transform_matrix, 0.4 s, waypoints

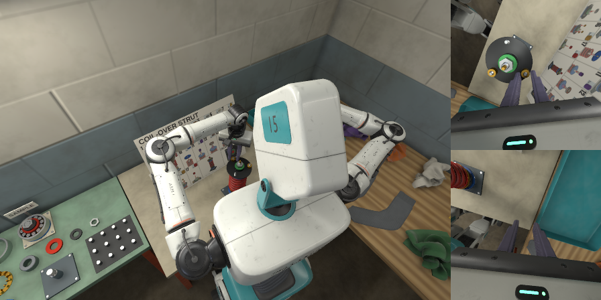R 372 -349 1027, 0 0 -100, 36 -93 0, 36. L 414 -61 1025, 0 0 -100, 66 76 0, 24. Base. Camera -102 238 1856, 54 -27 -80, -42 -91 2
right matrix: 0.935 0.355 -0.003 0.372 0.355 -0.935 -0.004 -0.349 -0.004 0.003 -1.000 1.027; gripper: 0.036
left matrix: -0.756 0.655 0.002 0.414 0.655 0.756 0.001 -0.061 -0.001 0.002 -1.000 1.025; gripper: 0.024
base: 0.000 0.000 0.000

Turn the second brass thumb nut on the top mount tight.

right matrix: 0.934 0.357 -0.004 0.372 0.357 -0.934 -0.003 -0.349 -0.005 0.001 -1.000 1.027
left matrix: -0.985 -0.174 -0.001 0.418 -0.174 0.985 0.002 -0.053 0.001 0.002 -1.000 1.026
